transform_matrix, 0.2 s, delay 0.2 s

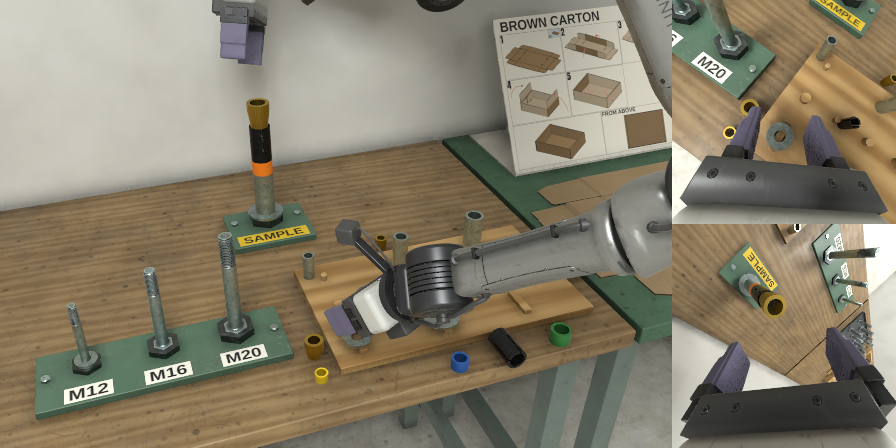R 481 -1 301, -8 41 -91, -25 87 41, 94. L 194 245 68, 70 -26 -67, -36 -93 -1, 54. Base. Camera -68 915 672, 33 -77 -55, -92 -39 -1
right matrix: -0.964 -0.254 -0.079 0.481 -0.264 0.874 0.408 -0.001 -0.035 0.414 -0.909 0.301; gripper: 0.094
left matrix: 0.622 -0.357 0.697 0.194 -0.242 -0.934 -0.262 0.245 0.745 -0.006 -0.667 0.068; gripper: 0.054
base: 0.000 0.000 0.000

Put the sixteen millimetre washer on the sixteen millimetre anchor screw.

right matrix: -0.964 -0.254 -0.079 0.480 -0.264 0.874 0.408 -0.001 -0.035 0.414 -0.909 0.301
left matrix: 0.622 -0.358 0.696 0.193 -0.242 -0.934 -0.264 0.244 0.744 -0.004 -0.668 0.062
